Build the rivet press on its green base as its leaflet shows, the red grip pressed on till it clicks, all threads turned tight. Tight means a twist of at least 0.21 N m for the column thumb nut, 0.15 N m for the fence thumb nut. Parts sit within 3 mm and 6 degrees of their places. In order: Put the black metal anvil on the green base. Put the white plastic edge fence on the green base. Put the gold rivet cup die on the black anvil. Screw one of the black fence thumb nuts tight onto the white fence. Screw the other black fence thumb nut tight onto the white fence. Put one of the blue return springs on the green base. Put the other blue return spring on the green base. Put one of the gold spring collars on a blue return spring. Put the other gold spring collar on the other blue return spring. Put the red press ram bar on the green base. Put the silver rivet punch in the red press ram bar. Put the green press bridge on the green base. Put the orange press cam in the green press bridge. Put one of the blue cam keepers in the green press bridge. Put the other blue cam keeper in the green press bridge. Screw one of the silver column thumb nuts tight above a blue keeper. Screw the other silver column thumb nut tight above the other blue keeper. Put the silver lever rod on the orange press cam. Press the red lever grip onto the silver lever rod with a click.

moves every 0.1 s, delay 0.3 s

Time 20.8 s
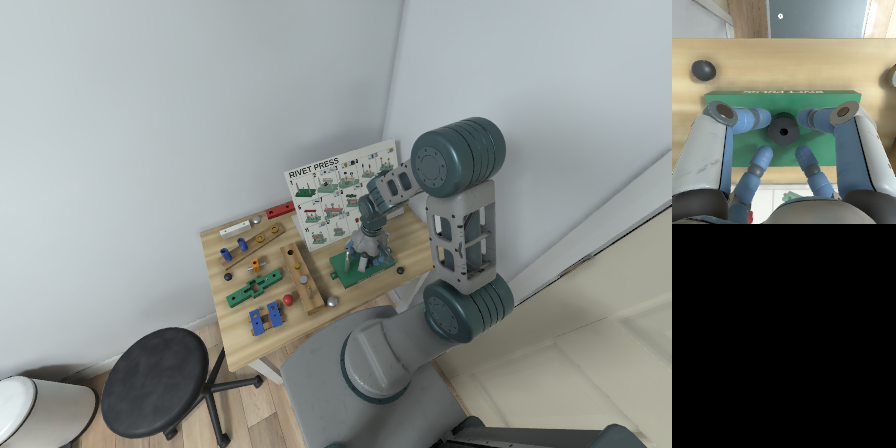C552 R526677362499600499406499533048t500466657i534500657m500533657r467500657e545555326 E472552

R477450503
R469456503
R459466504
R450477505
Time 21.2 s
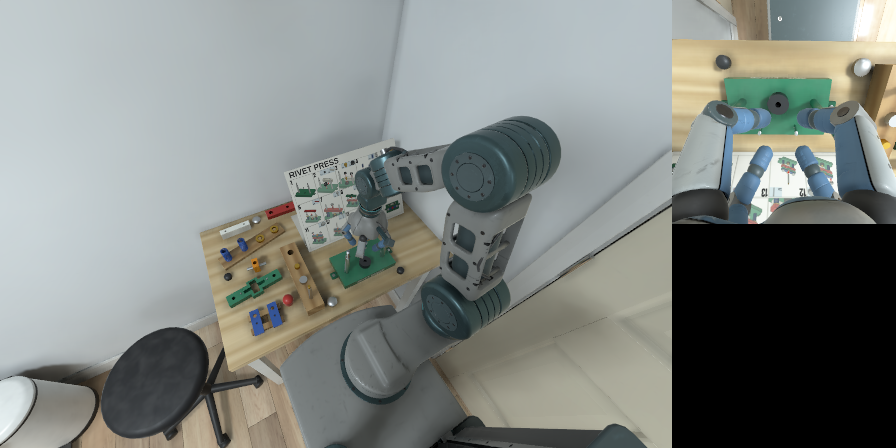C552 R520658362500600500405500532048t500466657i534500657m500533657r467500657e550549314 E472552

R445489506
R444498506
R444504507e465510524
R444507508e463513523
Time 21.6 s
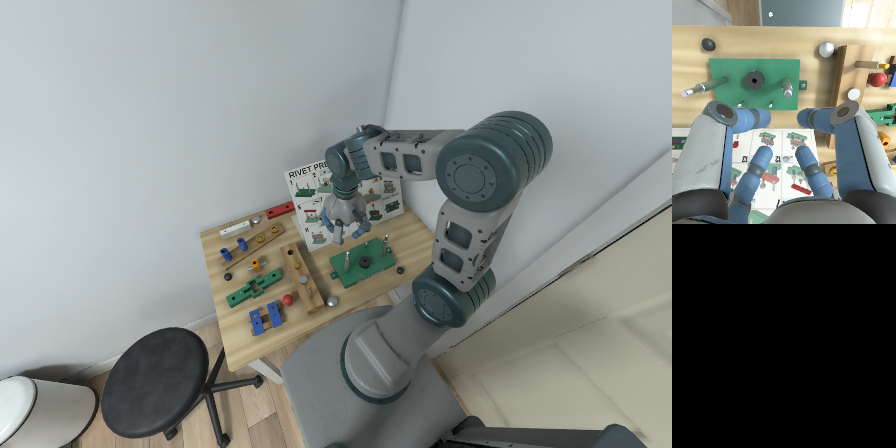C552 R501648365500600500405500532048t500466657i534500657m500533657r467500657e544549317 E472552

R445508509
R445508511500499501500
R446509514
R447508516
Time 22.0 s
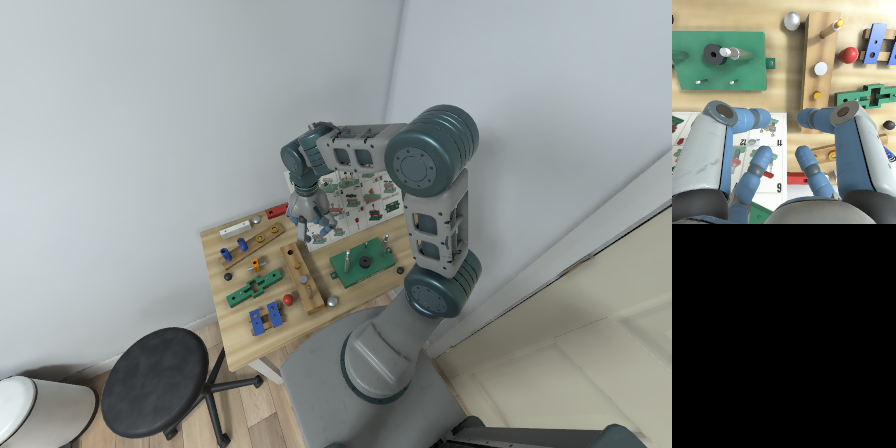C552 R478650368501600499405501532048t500466657i534500657m500533657r467500657e528554328 E472552

R447508517
R447508519501499500500
R448508521
R449508523
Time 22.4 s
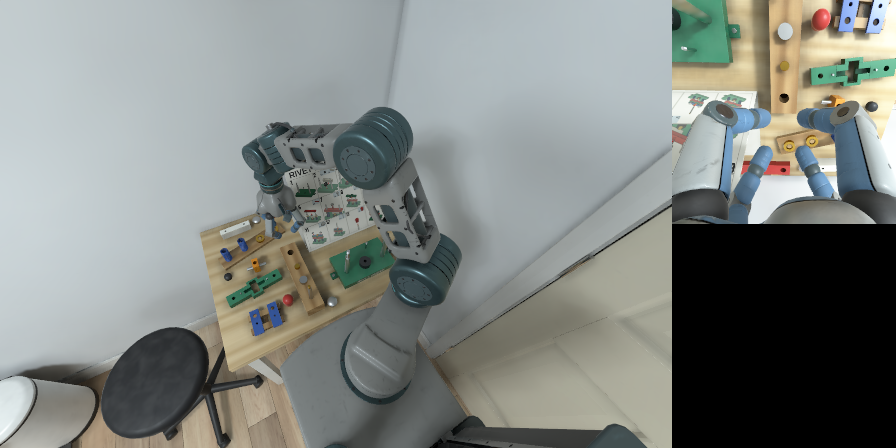C552 R455653375500600499405501531048t500466657i534500657m500533657r467500657e510560338 E472552

R451508525501500501500
R452510526
R452513526
R453518526501499501500e456535518
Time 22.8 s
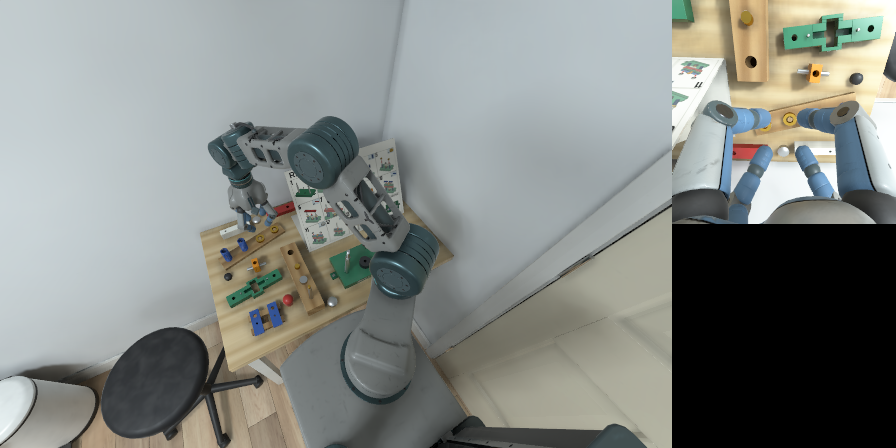C552 R434657385501600499405501530048t500466657i534500657m500533657r467500657e491570348 E472552

R457526524e458538516
R463533522e461539514
R471539517e469537510
R481542511
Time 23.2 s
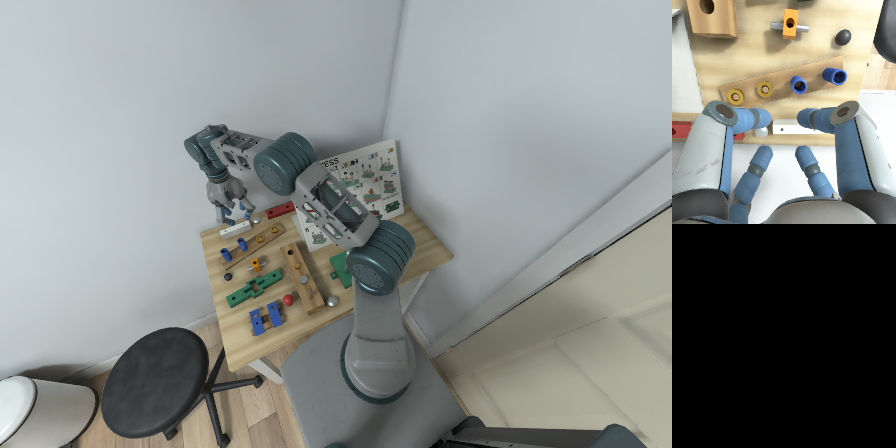C552 R415664395501600499404501530048t500466657i534500657m500533657r467500657e472584356 E472552

R491536506
R497526503
R500513502
R501504500
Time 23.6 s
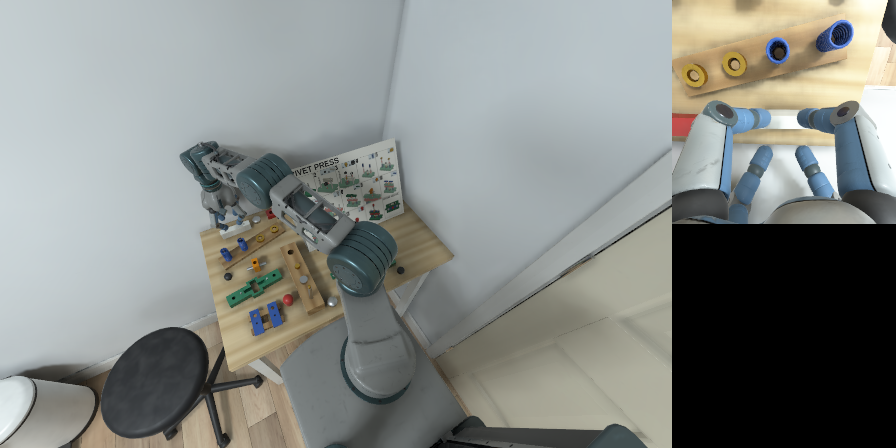C552 R406680400501600499404501530048t500466657i534500657m500533657r467500657e462597359 E472552

hold
hold
hold
hold
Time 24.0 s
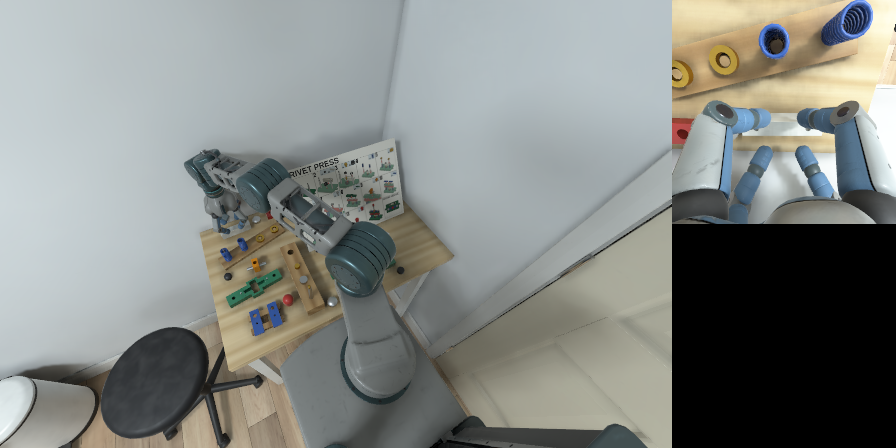C552 R406684401500600500404500530048t500466657i534500657m500533657r467500657e462599359 E472552

hold
R501500501
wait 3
R500508501
R501515501
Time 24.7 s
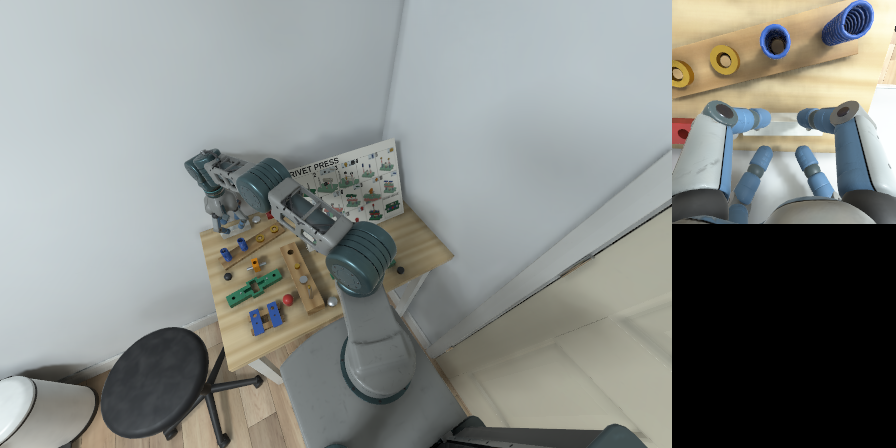C552 R406684401500600500404500530048t500466657i534500657m500533657r467500657e462599360 E472552

R501519501
R500516500
R499510500
hold
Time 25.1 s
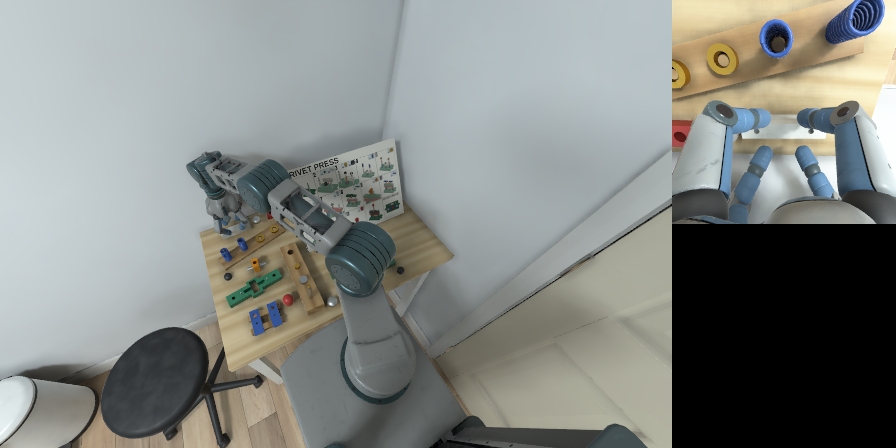C552 R406689401500600500404500530048t500466657i534500657m500533657r467500657e461601360 E472552

hold
hold
Rt500504500i496500500m500496500r503500500
hold
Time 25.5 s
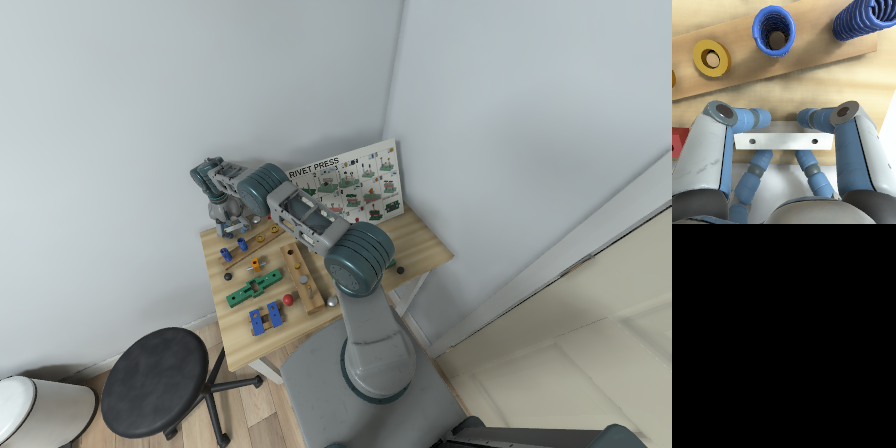C552 R406691401500600500404500530048t500466657i534500657m500533657r467500657e461603360 E472552

Rr503500501
Rt500504500i496500500m500496500r503500500
Ri496500500m500496500r504500500
Rt500504500i496500500m500496500r505500500
Rt500504500i496500500m500499500
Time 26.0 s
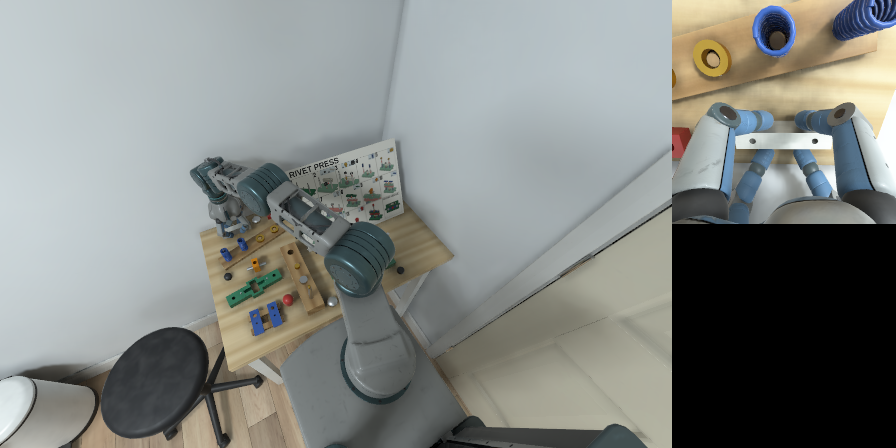C552 R406691401500600500404500530038t500471657i529500657m500529657r470500657e461603360 E472552

Rt500501500i497500499m500497499r502500499
Rt500506497i489500495m500489495r510500495
Rt500511494i482500491m500481491r518500491
Rt500512494i480500490m500479490r520500490
Ri482500491r519500491
hold
Ri482500492r518500492
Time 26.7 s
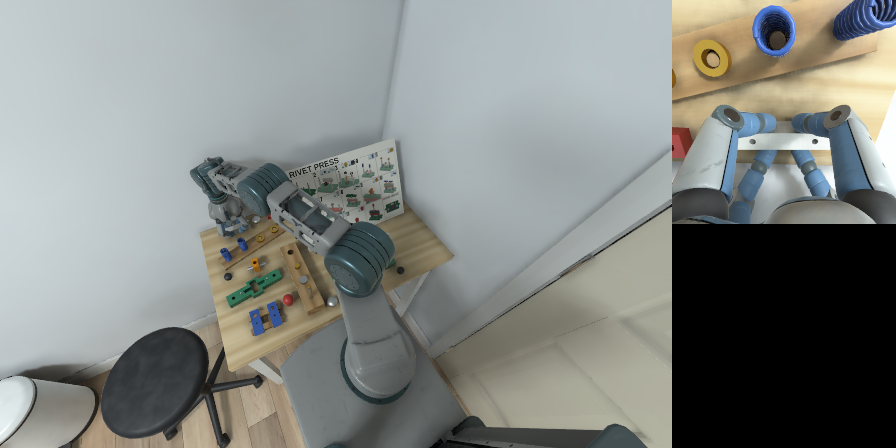C552 R406691401500600500404500530032t500475656i525500656m500526656r474500656e461603360 E472552

hold
R501498500
R501489500
R502478499
R508464496e513479497
R517456492
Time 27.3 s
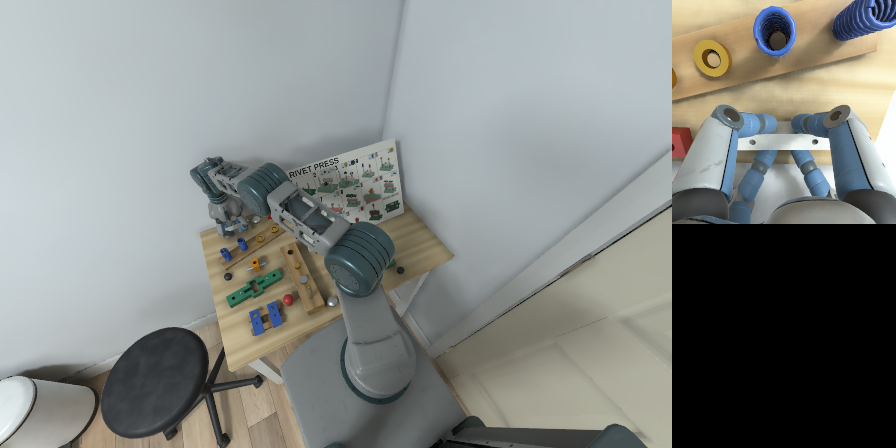C552 R406689401500600500404500530031t500475656i525500656m500525656r475500656e461602360 E472552

R530458487500501500500
R539465482
R546475478
R551483477
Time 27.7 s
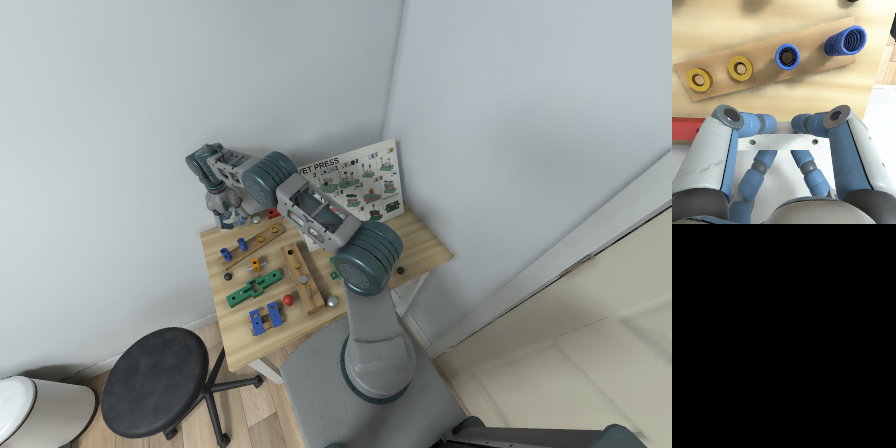C552 R413674398500600501405500530031t500475656i525500656m500525656r475500656e470589357 E472552

R553491476499501499500
R554494476
R554496478
R555496480
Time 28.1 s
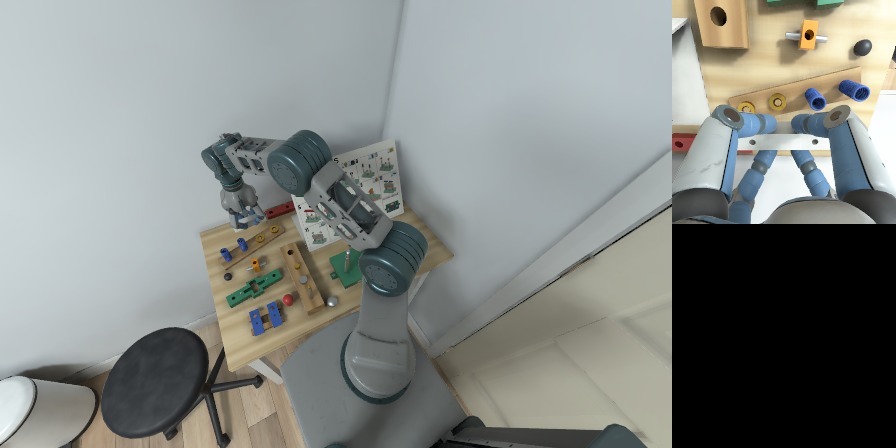C552 R433666388500600501405499531031t500475656i525500656m500525656r475500656e489574350 E472552

R556496483499501499500e544482482
R556496485
R557496488
R556496491
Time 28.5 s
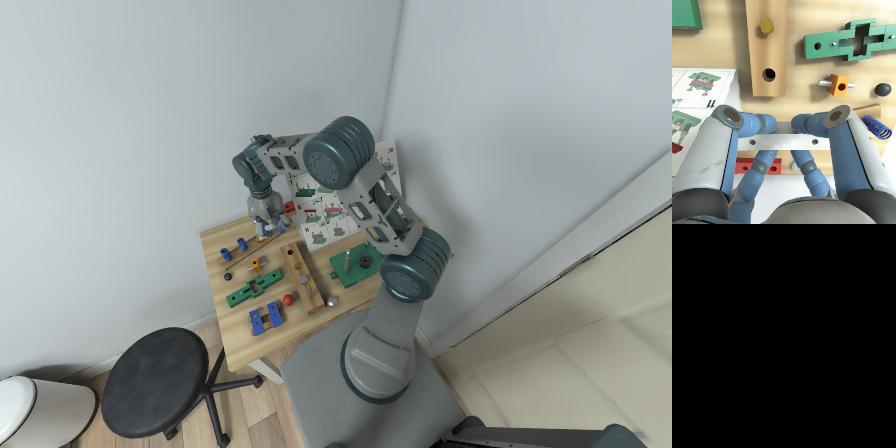C552 R456665380500600501405500532031t500475656i525500656m500525656r475500656e507565342 E472552

R557496493500501499500
R558496495
R558496497
R557498499
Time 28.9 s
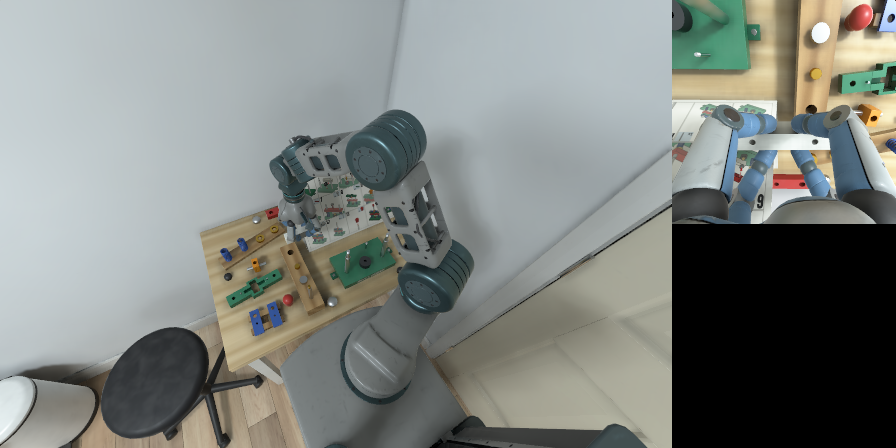C552 R483663375500600501406500533031t500475656i525500656m500525656r475500656e524558334 E472552

R557503500499501500500
R556508499
R549518499500501499500
R538526500e511507503
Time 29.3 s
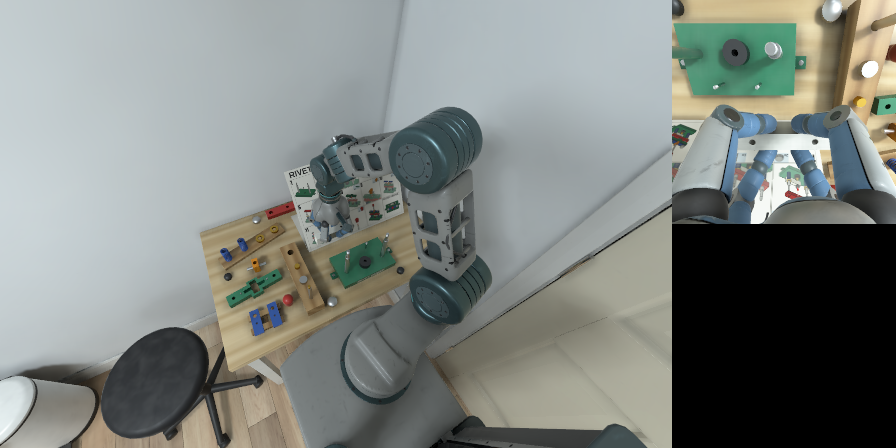C552 R504663374500600501406500533031t500475656i525500656m500525656r475500656e538554327 E472552

R522528500e503510509
R509523500e498508510
R501512500e497504507
R499504500e499501503
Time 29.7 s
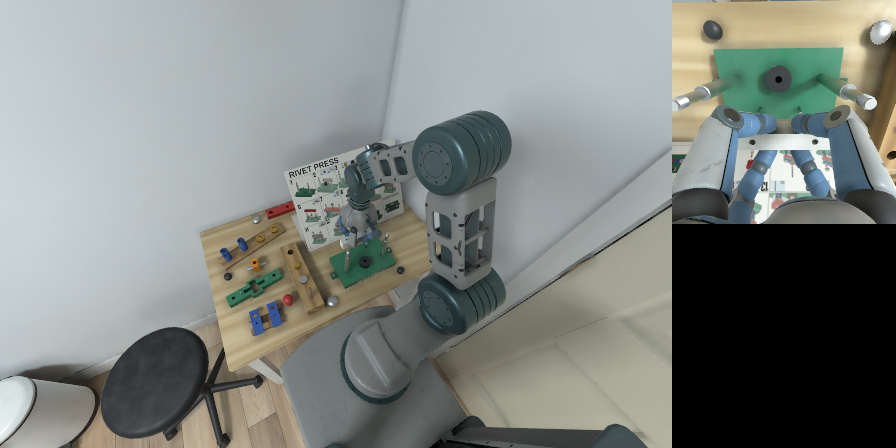C552 R520672373501600500406500534031t500475656i525500656m500525656r475500656e543555328 E472552

Re499500499
hold
hold
hold
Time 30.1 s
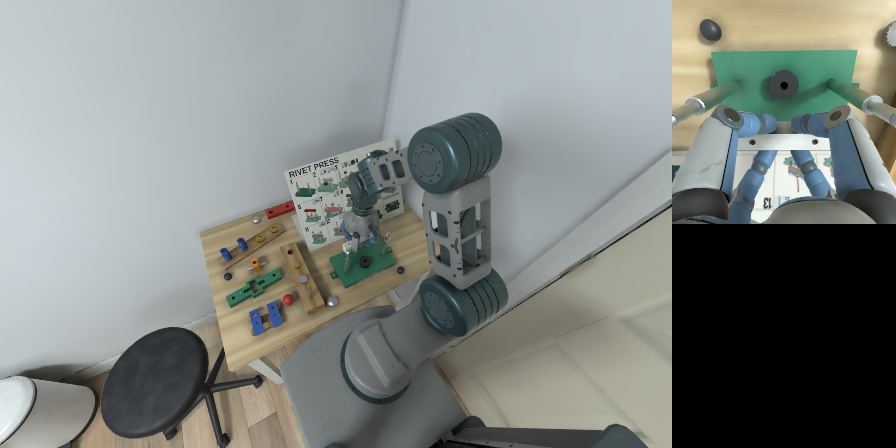C552 R520675373501600501406501534031t500475656i525500656m500525656r475500656e542557330 E472552

R500500500
R500501500
R500502500
R500503500501500500500
R500504500
R500505500
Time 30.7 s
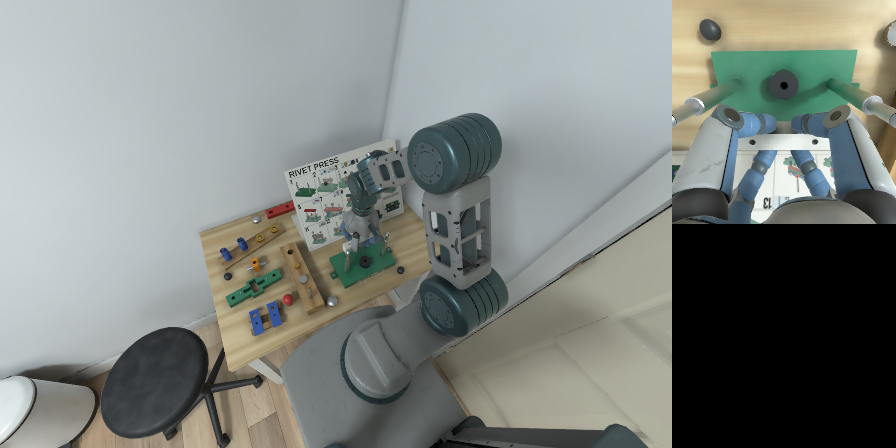C552 R520675373501600501406501534031t500475656i525500656m500525656r475500656e542557330 E472552

R500505500
R500504500
R500504500
hold
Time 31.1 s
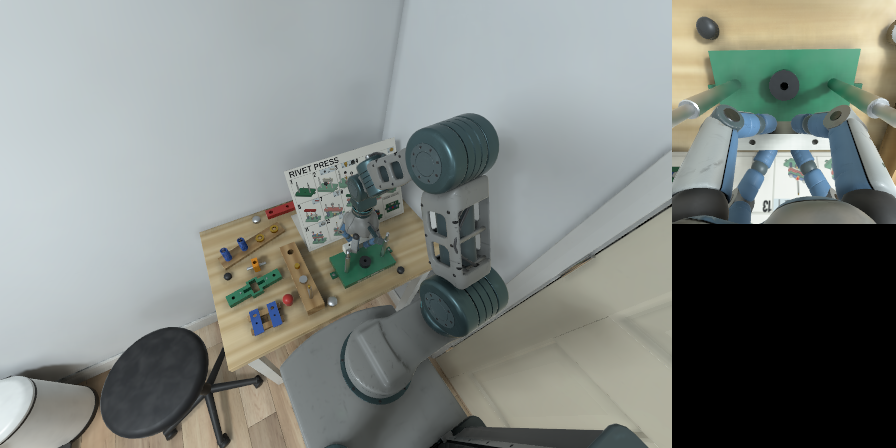C552 R520677373501600501406500534031t500475656i525500656m500525656r475500656e542557331 E472552

hold
hold
hold
hold
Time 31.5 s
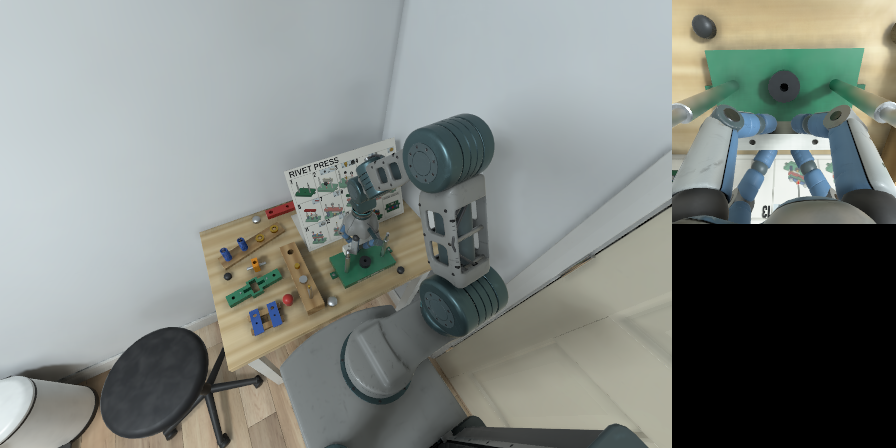C552 R520679373501600501406500534031t500475656i525500656m500525656r475500656e541558332 E472552

R500507500
R500515500
R500518500
R500515500
R500509499
hold
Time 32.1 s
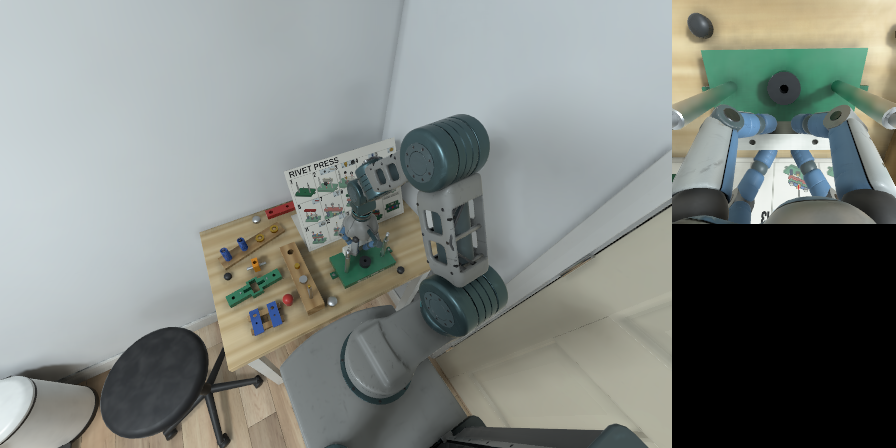C552 R520683373501600501406500534031t500475656i525500656m500525656r475500656e540560335 E472552

hold
Rt500508497i486501494m500485494r514501494
Rt500503499i495500498m500495498r505500498
Rt500499500i501500500m500501500r499500500
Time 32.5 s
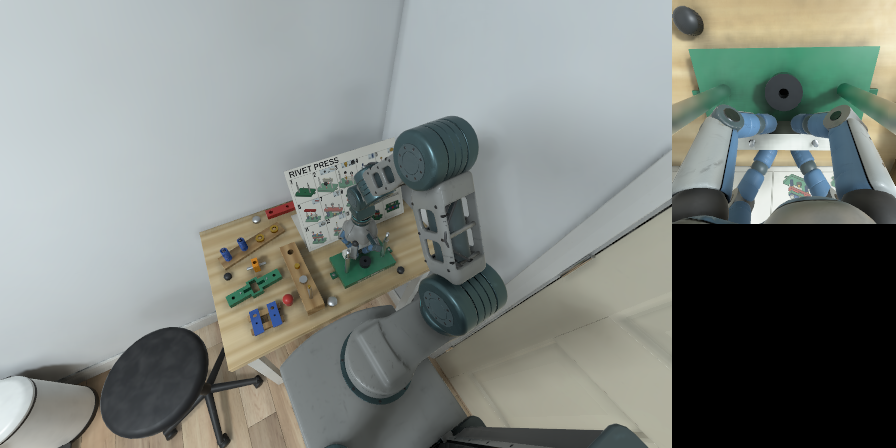C552 R520686373501600501406500534031t500475656i525500656m500525656r475500656e539561336 E472552

Rt500497500i503500500m500503500r497500500
hold
Ri502500500
R500500500t500499500
R500495500
R500490500
R500486500
R500486500
